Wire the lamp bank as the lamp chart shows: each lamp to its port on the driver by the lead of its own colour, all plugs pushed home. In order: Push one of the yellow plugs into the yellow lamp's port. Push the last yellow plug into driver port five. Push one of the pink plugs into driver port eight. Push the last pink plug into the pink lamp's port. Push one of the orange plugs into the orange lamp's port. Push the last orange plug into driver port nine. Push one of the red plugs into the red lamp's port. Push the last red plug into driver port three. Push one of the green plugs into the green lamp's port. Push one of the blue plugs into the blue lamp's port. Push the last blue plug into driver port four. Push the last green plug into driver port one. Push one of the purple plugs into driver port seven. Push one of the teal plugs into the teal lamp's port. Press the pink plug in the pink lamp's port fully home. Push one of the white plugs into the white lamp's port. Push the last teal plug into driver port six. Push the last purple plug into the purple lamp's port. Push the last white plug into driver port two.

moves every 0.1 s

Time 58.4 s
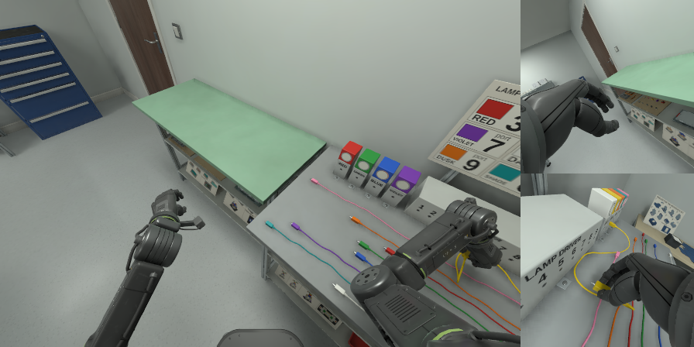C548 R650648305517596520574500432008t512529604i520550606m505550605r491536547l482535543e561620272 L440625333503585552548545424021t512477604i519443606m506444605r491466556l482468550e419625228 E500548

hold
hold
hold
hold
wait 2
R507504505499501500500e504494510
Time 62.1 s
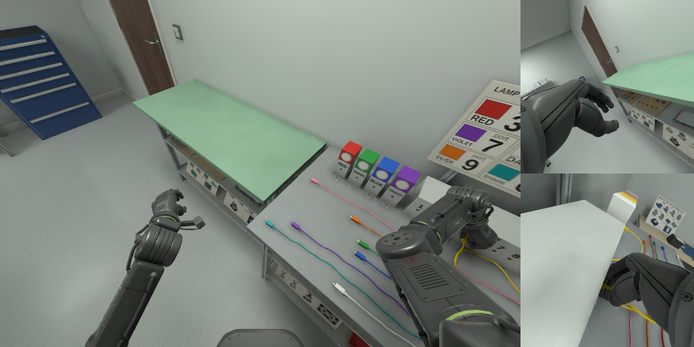C548 R662653319518597518571500429006t511531604i520549605m505550604r491536547l482535543e574606287 L440625334503585552548545424021t512477604i519443606m506444605r491466556l482468550e419625229 E500548

R502501505
hold
Rt509540473m499480488
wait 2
R500500502500500500500t504523490i498488495m499489495
R499500498t500499500i500499500m499500500
R499500498i500501500m500501500
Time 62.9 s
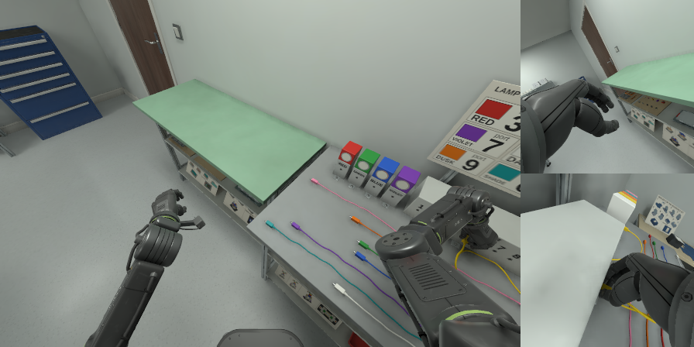C548 R662652318518597517570500429008t510530604i521550606m504551605r491536547l482535543e573606287 L440625333503585552548545424021t512477604i519443606m506444605r491466556l482468550e419625229 E500548

R499500498t500499500i500501500m500501500
Rt500499500i500502500m500501500
R498497497t500498500i500502500m500502500
R495490494t501493500i499505499m500506500r500500502l500499503
R491482490t502494500i499504499r500499503
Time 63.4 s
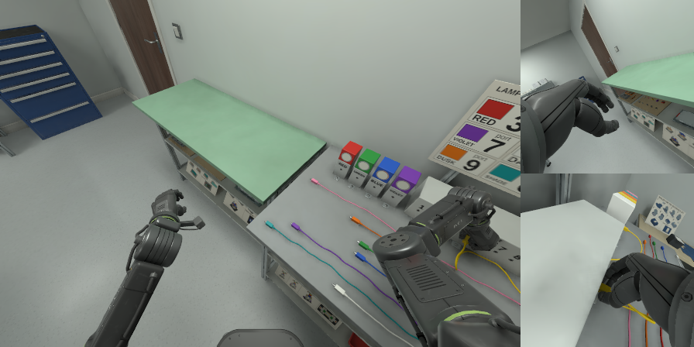C548 R661652317518597518571500429015t510526604i520554606m505555605r491536547l482535543e571607286 L440625333502585552548545424021t512477604i519443606m506444605r491466556l482468550e419625228 E500548

R483476482500499499500m501502500r500498506l501499505e470505505
R476474473500498499500t501499500m501499500e461507504
R472476469500497500500r500500503l500500502e461511497
R473479468500497500500m500499500r500500502l500500501e467513491
R478485474l500500501e477513488
